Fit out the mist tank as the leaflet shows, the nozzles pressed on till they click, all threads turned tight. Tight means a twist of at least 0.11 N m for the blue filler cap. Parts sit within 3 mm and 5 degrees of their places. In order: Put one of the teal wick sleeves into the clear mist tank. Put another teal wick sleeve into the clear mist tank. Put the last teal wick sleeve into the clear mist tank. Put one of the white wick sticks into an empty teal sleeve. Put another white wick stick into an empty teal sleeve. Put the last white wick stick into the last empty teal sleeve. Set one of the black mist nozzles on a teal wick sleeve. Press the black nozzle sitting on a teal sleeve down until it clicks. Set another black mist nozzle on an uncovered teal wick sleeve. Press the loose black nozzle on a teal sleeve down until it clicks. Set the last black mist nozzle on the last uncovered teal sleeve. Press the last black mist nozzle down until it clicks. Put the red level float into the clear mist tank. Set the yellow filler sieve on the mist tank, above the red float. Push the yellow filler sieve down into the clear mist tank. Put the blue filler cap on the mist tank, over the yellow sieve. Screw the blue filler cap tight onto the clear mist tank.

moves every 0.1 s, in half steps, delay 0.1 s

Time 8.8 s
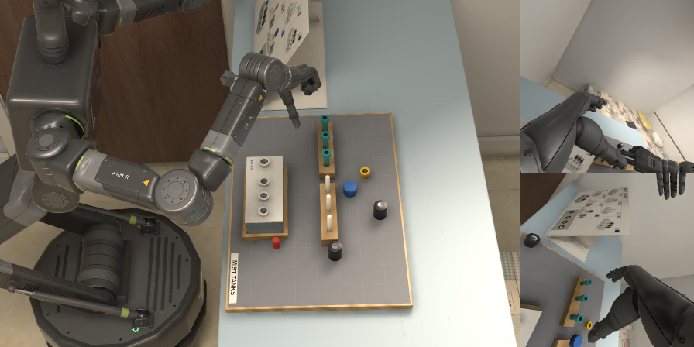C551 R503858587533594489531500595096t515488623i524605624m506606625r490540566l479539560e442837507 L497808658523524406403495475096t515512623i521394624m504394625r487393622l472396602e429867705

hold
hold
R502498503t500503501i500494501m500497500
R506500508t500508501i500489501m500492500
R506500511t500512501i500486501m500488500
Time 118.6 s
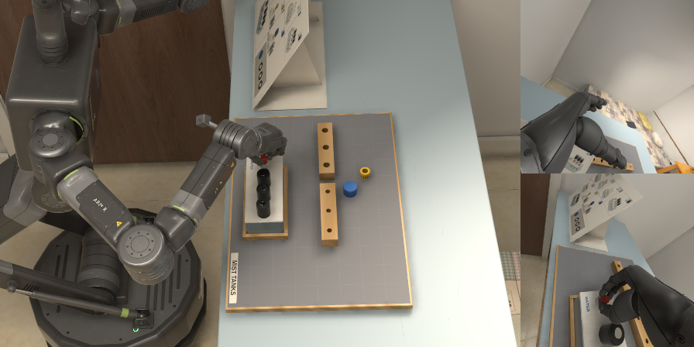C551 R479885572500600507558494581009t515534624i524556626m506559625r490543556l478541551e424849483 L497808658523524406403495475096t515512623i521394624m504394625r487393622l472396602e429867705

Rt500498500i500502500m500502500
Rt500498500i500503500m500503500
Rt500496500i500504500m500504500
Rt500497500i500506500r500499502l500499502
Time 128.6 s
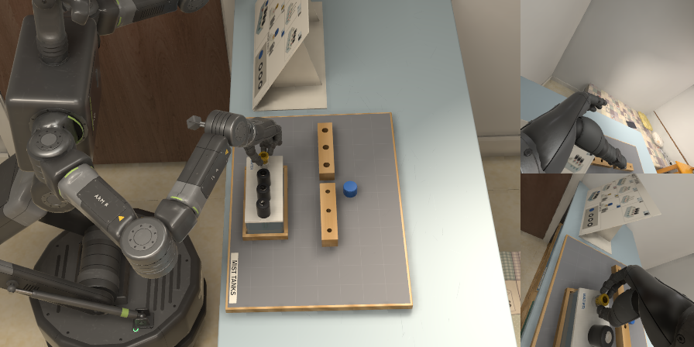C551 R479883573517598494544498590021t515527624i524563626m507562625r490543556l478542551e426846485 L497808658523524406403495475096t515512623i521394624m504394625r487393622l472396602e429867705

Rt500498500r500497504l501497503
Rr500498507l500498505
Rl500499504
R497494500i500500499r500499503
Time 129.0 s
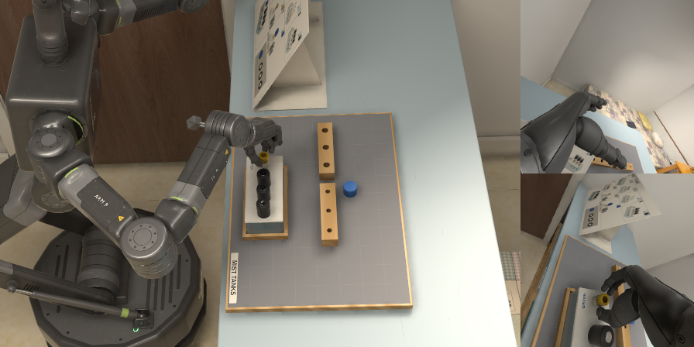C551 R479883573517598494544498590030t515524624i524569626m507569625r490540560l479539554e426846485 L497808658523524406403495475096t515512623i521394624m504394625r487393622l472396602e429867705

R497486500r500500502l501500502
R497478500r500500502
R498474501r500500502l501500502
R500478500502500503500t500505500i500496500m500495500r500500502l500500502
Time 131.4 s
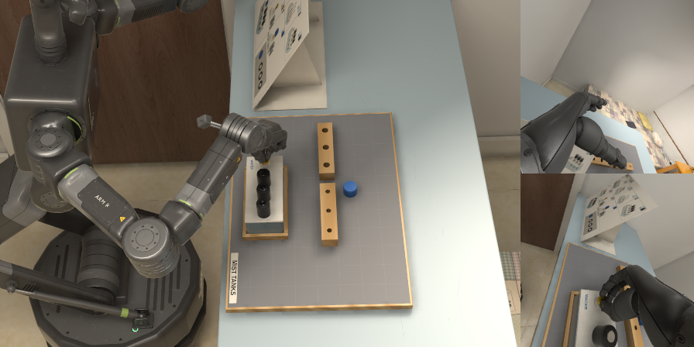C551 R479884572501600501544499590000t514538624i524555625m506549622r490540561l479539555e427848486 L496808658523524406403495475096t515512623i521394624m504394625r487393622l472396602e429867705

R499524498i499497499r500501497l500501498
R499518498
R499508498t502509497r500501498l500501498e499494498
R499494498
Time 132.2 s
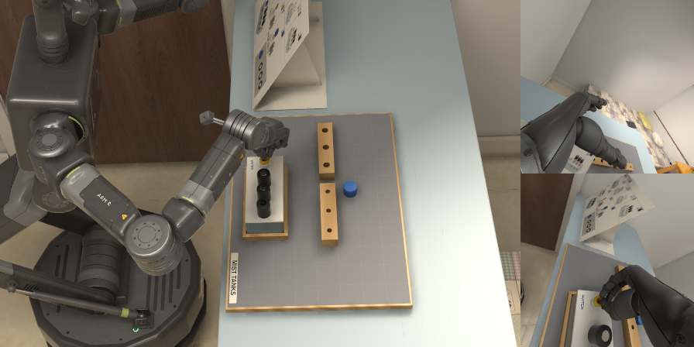C551 R481880572499600500544500590000t516542622i523555624m507552624r490541557l478541551e428846487 L497808658523524406403494475096t515512623i521394624m504394625r487393622l472396602e429867705

R594496477500510500500t499479502i500517500m500519501l500499503
R604516474500508500500l500500502
R603526473500508500500t500495500r500500502l500500502e537508544
R602532474499508498500r500500502e535510549
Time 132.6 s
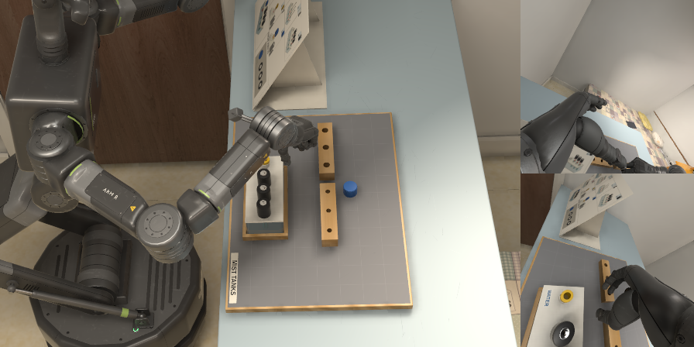C551 R499878568499600500549500587039t515520624i524574625m507574625r490540564l478539556e434846494 L497808658523524406403495475096t515512623i521394624m504394625r487393622l472396602e429867705

R600536475500508497500l500500502e537512554
R591542477500508497500l501499502e536514559
R580546478499508498500
R555542485
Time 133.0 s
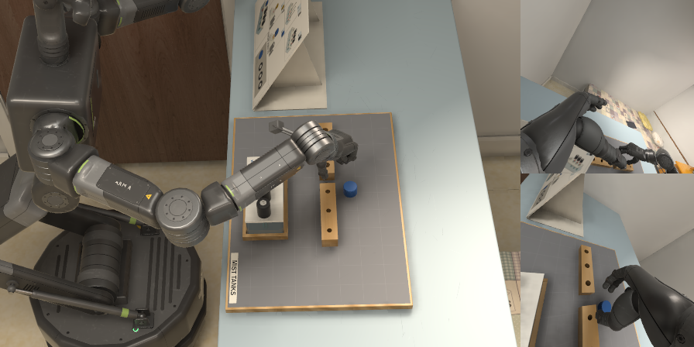C551 R520886563499600500554500584042t515518624i524575625m507576625r490540566l478539559e442848505 L497808658523524406403495475096t515512623i521394624m504394625r487393622l472396602e429867705

R531534491
R513518495
R503506498
hold
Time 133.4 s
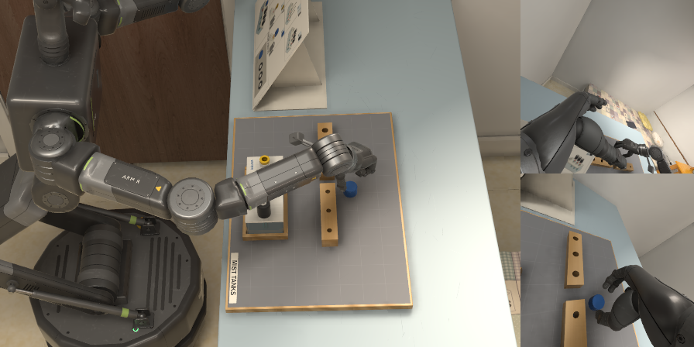C551 R528893561499600500556501583042t515518624i524575625m507576625r490540566l479539560e445851512 L497808658523524406403495475096t515512623i521394624m504394625r487393622l472396602e429867705

hold
hold
R497508500
R497518500
R497524500
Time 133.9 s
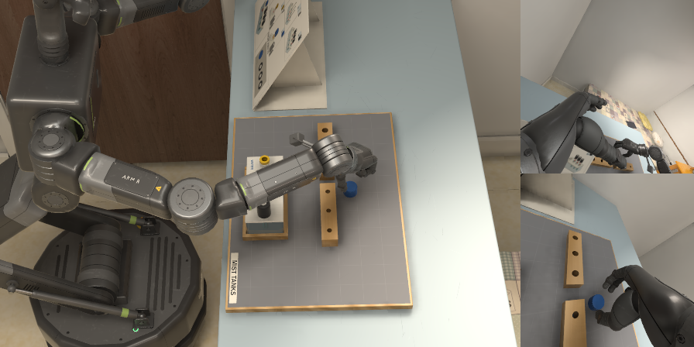C551 R528894561500600500556500583042t515518624i524575625m507576625r490540566l479539560e445851512 L497808658523524406403495475096t515512623i521394624m504394625r487393622l472396602e429867705

R497524500
R497524500
R499518498
R500510500
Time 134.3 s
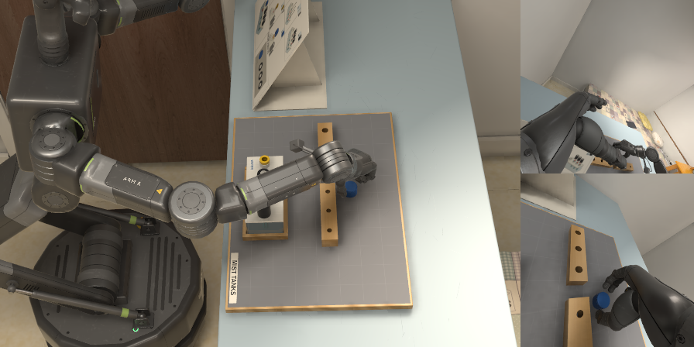C551 R528900561500600500556500583042t515518624i524575625m507576625r490540566l479539560e445854512 L497808658523524406403495475096t515512623i521394624m504394625r487393622l472396602e429867705

R497502500
hold
Rt500503500i500498500m500497500
R497498500t500505500i500496500m500495500
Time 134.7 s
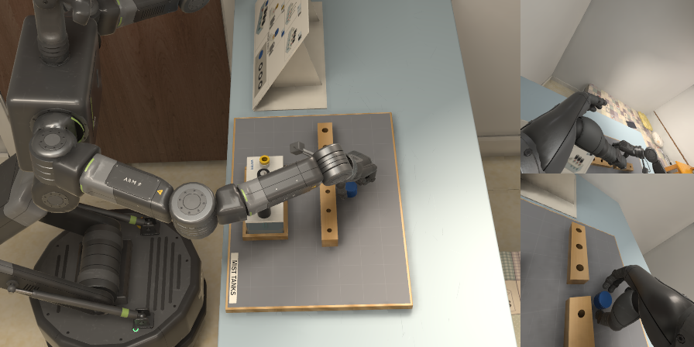C551 R528901561500600500556500583042t515518624i524575625m507576625r490540566l479539560e445855513 L497808658523524406403495475096t515512623i521394624m504394625r487393622l472396602e429867705

hold
Rt500504500i500496500m500495500
Rt500504500i500496500m500495500
Rm500495500
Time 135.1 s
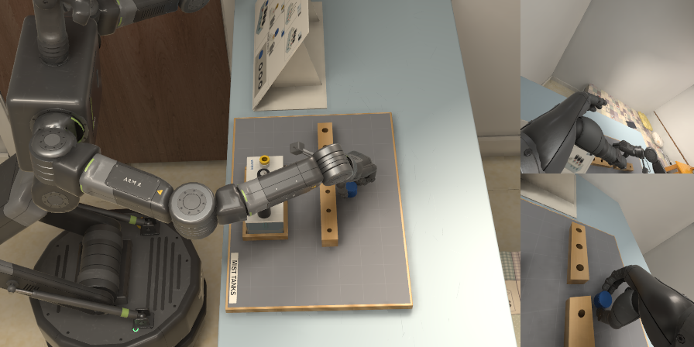C551 R528901561500600500556500583033t515523624i524571625m507570625r490540566l479539560e445855513 L497808658523524406403495475096t515512623i521394624m504394625r487393622l472396602e429867705

Rt500504500i500496500m500495500
Rt500499500m499500500
Ri500496501m500501500
hold
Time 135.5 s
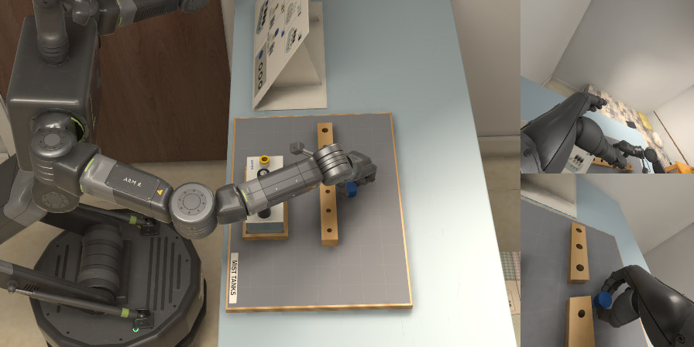C551 R528901561500600500556500583028t515524625i524567625m507567626r490540566l479539560e445855513 L497808658523524406403495475096t515512623i521394624m504394625r487393622l472396602e429867705

Ri500495500
Rt501506499i500499499m500497499r500500499
Rt501510499i500499499m500496499r500500497l500501498
Rl501500497
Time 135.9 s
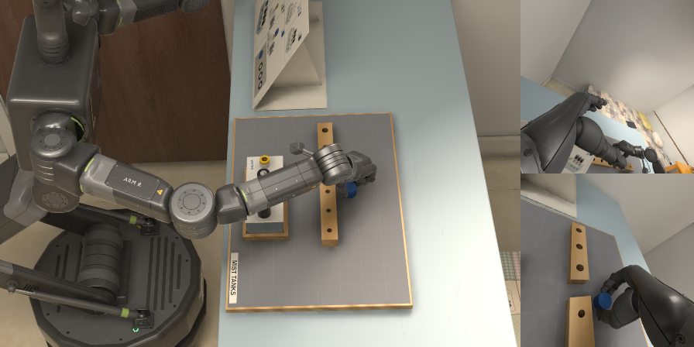C551 R528901561500600500556500583028t515523625i524564626m507568626r491540566l479539560e445855513 L497808658523524406403495475096t515512623i521394624m504394625r487393622l472396602e429867705

Ri499496499m500496499r500500497
Rt500508498i499494498m499495498r500500497l501500497
Rt501510497m499494498
Rr500500497l500500498
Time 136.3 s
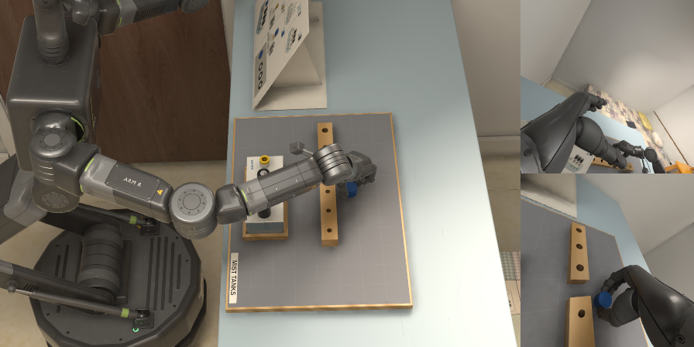C551 R528901561500600500556500583026t515526625i524566625m506567625r491540563l480539556e445855513 L497808658523524406403495475096t515512623i521394624m504394625r487393622l472396602e429867705

Rr499500497l500500498
Rt501510498i499495499l500500498
R497492500r500501497l500501498
R497480500
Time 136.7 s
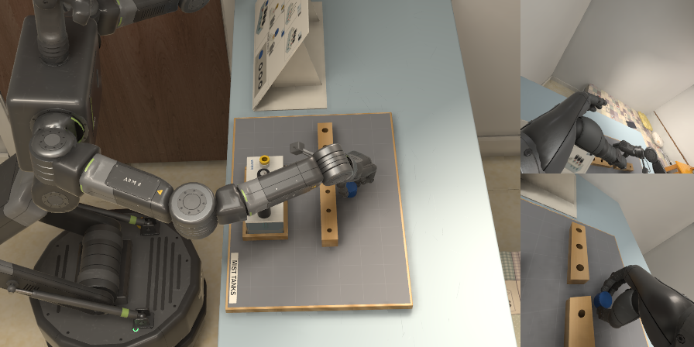C551 R528901561500600500556500583025t515526624i524565625m506566625r490540559l479539554e445855513 L497808658523524406403495475096t515512623i521394624m504394625r487393622l472396602e429867705

R488460501502498499500
R471442505502496499500r499501499l500501499
R447432511500492500500e482470461
R422434518500490500500e475470448
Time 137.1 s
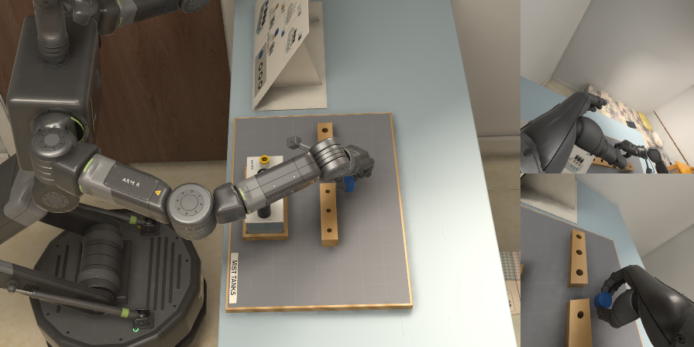C551 R526894562500600500555500584025t515525624i524565625m506566625r490541557l479540552e444852510 L497808658523524406403495475096t515512623i521394624m504394625r487393622l472396602e429867705

R408442521500488500500t500512497r500501499l500501499e467478445
R399452523501488502500t501513497i499493498m500494498e467486447
R394458524501486502500t501514497r500502499e465486451
R394466524500488503500m500493498
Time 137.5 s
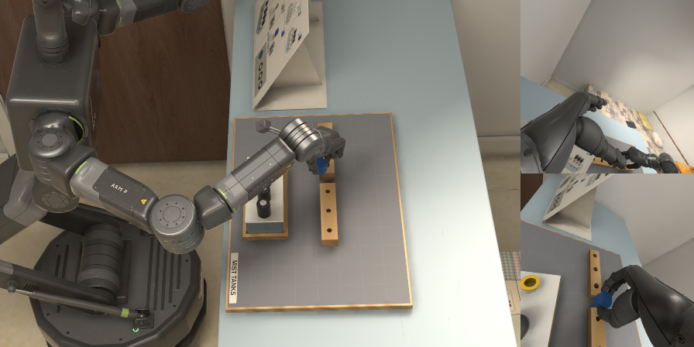C551 R508882566501600500548500588025t515526624i524565625m506566625r490542556l478542551e437847498 L496808658523524406403495475096t515512623i521394624m504394625r487393622l472396602e429867705

R397470524500488500500
R400480525501488502500
R418492518501490502500
R441504513
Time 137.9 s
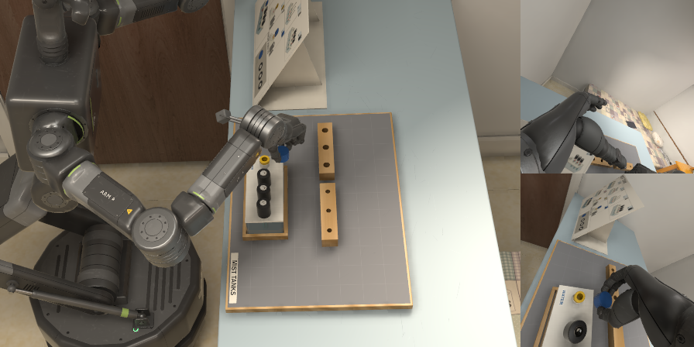C551 R487877570501600500540500592025t515526624i524565625m506566625r490543556l478542551e431845490 L497808658523524406403495475096t515512623i521394624m504394625r487393622l472396602e429867705

R466508509
R485504504t501509498i499495499m500495498
hold
hold
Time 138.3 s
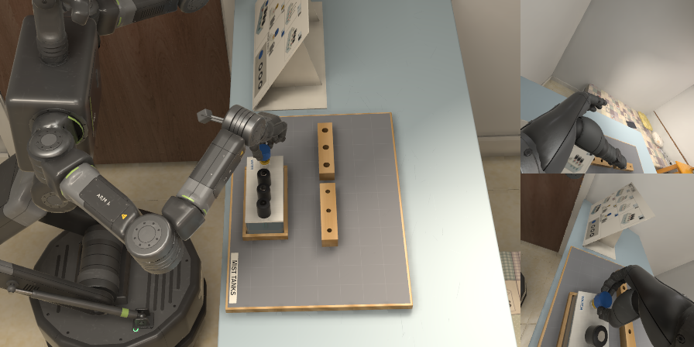C551 R479878572500600500538500592025t515526624i524565625m506566625r490543556l478542551e428846487 L497808658523524406403495475096t515512623i521394624m504394625r487393622l472396602e429867705

R502508499
R502516499
R500520500
R499516498
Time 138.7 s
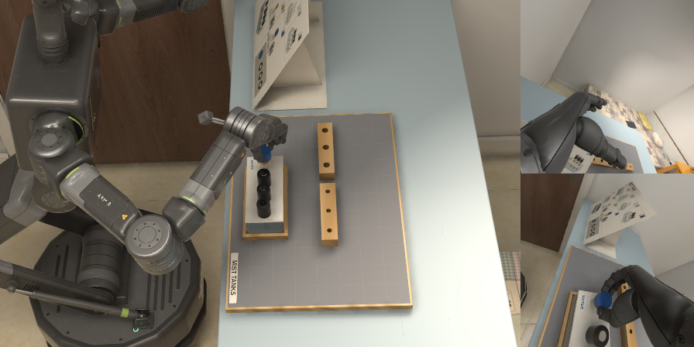C551 R479880572500600500538500593025t515525624i523565625m506566625r490543556l478542551e428847487 L497808658523524406403495475096t515512623i521394624m504394625r487393622l472396602e429867705

R499516498e499500498
R497514500
R497512500
R497512500t500512497
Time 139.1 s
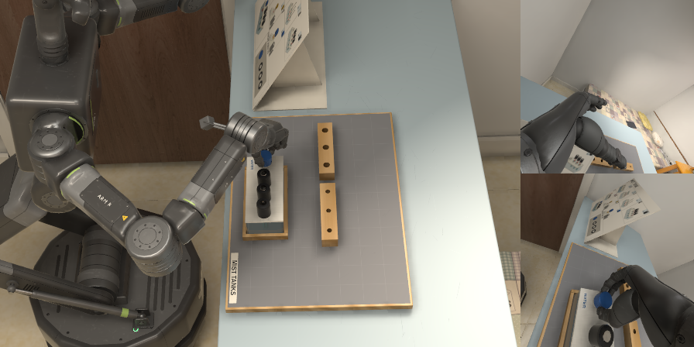C551 R479883572500600500538500592025t515525624i523565625m506566625r490543556l478542551e428848487 L497808658523524406403495475096t515512623i521394624m504394625r487393622l472396602e429867705

Rt500514497i499494499
Rt500510498i499495499m500496499
R499500498t500512497i499494498
Rt500513497i499493498m500494498
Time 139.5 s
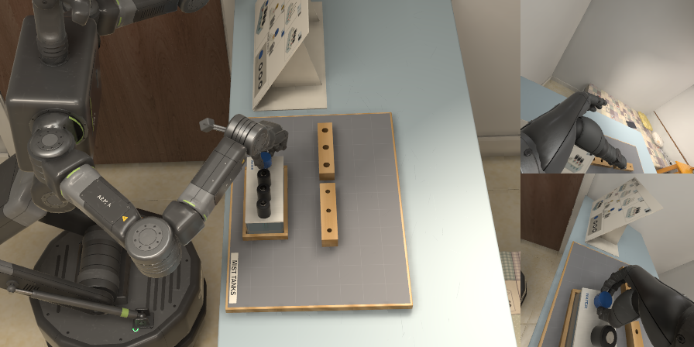C551 R479885572500600500538500593025t515526624i523565626m506566625r490543556l478542551e428848486 L497808658523524406403495475096t515512623i521394624m504394625r487393622l472396602e429867705

Rt500514497
hold
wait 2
R500500500500526500500t500515496i499492498m500493498
R500500500500556500500t500516495i499491497
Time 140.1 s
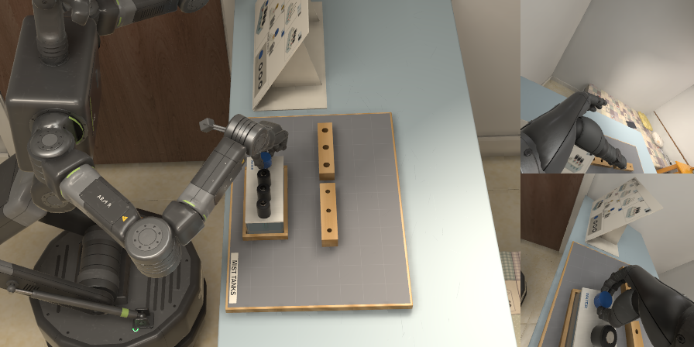C551 R479885572500600500539500592025t515526624i523565625m506566625r490543556l478542551e428848486 L497808658523524406403495475096t515512623i521394624m504394625r487393622l472396602e429867705

R499500498500578500500t501517495
R499500498500588500500
R499500498500596500500
R500500500500604500500
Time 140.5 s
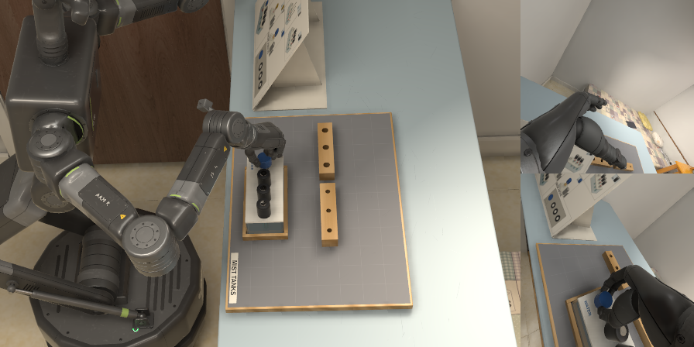C551 R479885572500600500582500557024t514526624i524565625m506566625r490543556l478542551e427846486 L497808658523524406403495475096t515512623i521394624m504394625r487393622l472396602e429867705

R500500500500610500500
R500500500500616500500
R498500501498616501500e565478589
R498500501498616501500e557442595
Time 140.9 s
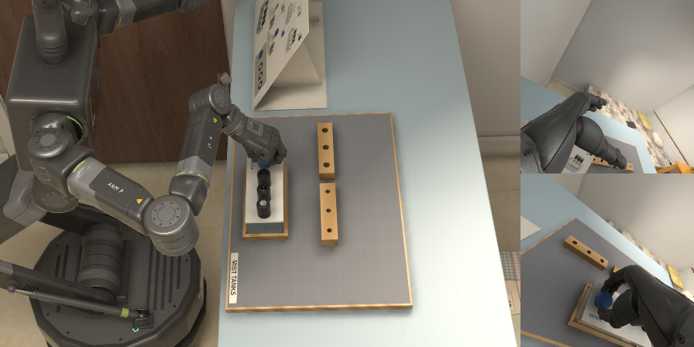C551 R479885572500600501598500482024t513526624i524564625m506566625r490543556l478542551e436845497 L497808658523524406403495475096t515512623i521394624m504394625r487393622l472396602e429867705

R497500500497608500500e544422595
R497500500497590500500t504517496m500492497e527424580
R497498500498564501500e514442557
R497498500500534503500
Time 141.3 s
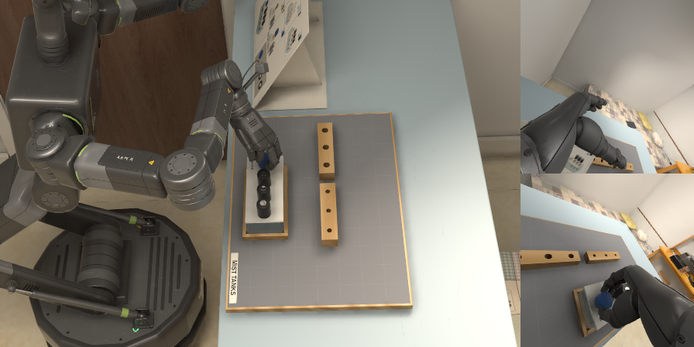C551 R479885572501600500563499422024t512526624i524564625m506566625r490543556l478542551e445832514 L497808658523524406403495475096t515512623i521394624m504394625r487393622l472396602e429867705

R497498500501510502500t503509498i499496499m500495499
Rt500501500i500499500m500499500e498490501
R497500500500486500500t500499500i500501500m500501500
R497500500500460500500t499499500i500501500m500502500
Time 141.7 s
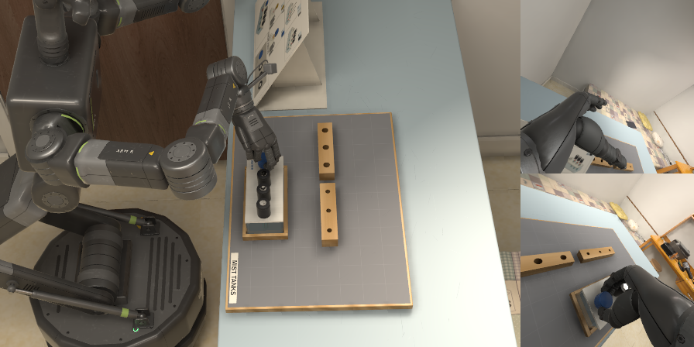C551 R479885572500600500556500417026t513525624i524565625m506567625r490543556l478542551e445827518 L497808658523524406403495475096t515512623i521394624m504394625r487393622l472396602e429867705

R497500500500430500500t500498500i500502500m500502500e475490448
R498498497501406502500
R498498497500390500500t500498500i500501500m500501500
R498498497502386499500t500499500i500502500m500502500r500499502l500499501e443520405
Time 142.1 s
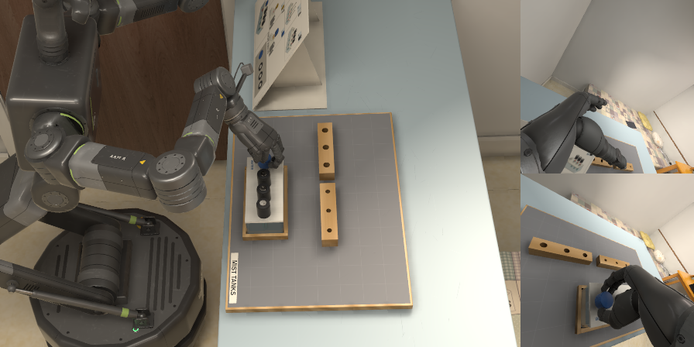C551 R479885572499600500590500457030t513523624i524567625m506569625r490543556l478542551e441826509 L497808658523524406403495475096t515512623i521394624m504394625r487393622l472396602e429867705

R499498498502386499500t501500500i500502500r500498504l500498504
R499496498500392500500t502500500i500502500r500497505l500499503e444522425
R499496498502398499500i500502500r500499506l501499505
R499496498503408500500
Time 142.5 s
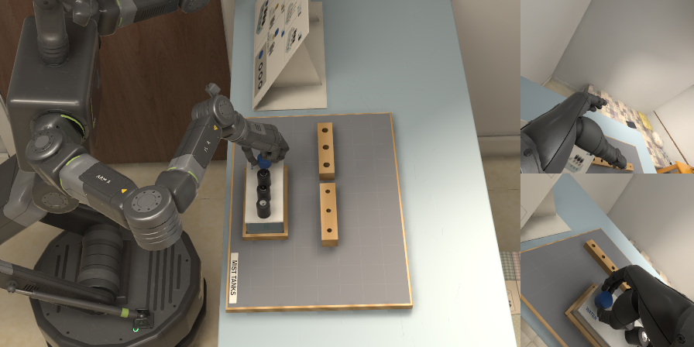C551 R479885572500600499594501535033t514523624i524570625m506571625r490540560l478540554e430830491 L497808658523524406403495475096t515512623i521394624m504394625r487393622l472396602e429867705

R499496498503414500500t501500500r500500504l500500503
R500498500503418500500l500500502e493516491
R500498500502424499500r500500502l500500502
R500498500502440499500t500504500i500496500m500495500l501499502
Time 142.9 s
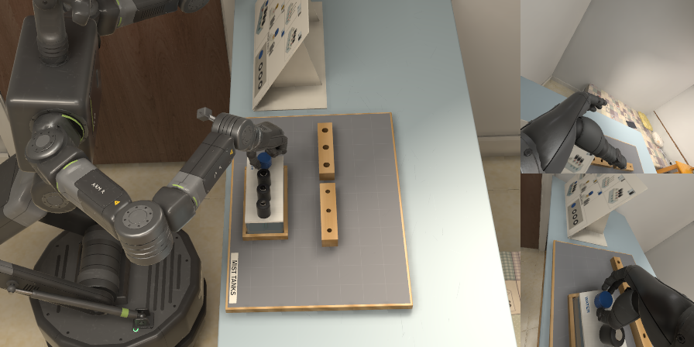C551 R479885572500600500557500582033t515523624i524571625m506571625r490540565l478540558e425834485 L497808658523524406403495475096t515512623i521394624m504394625r487393622l472396602e429867705

R499498498500466500500i500495500r500500501
R499498498500486500500t500504500i500495500m500495500
Rt500499500i500495500m500494500
R497498500500510500500t500501500i500499500m500499500
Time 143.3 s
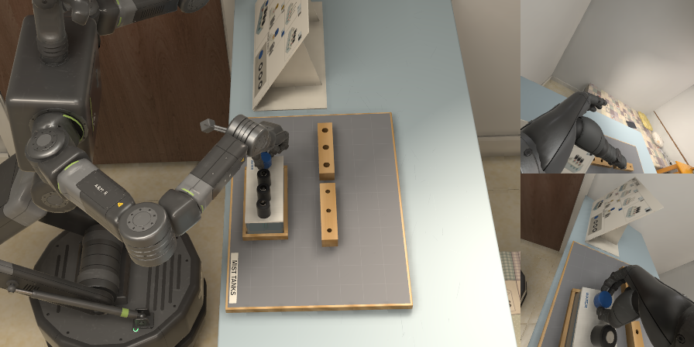C551 R479885572500600500537500593027t515525624i524567625m506566626r490540566l479539560e427836486 L497808658523524406403495475096t515512623i521394624m504394625r487393622l472396602e429867705

R497498500500536500500t500507498i499497499m500497498r500500499l500500499
R499500498499562498500t501515496i499495498m500495497r500500497l500500498
R499498498499576498500t502519495i498492498m500492497l501500497
R497498500500580500500t502517496r500500497
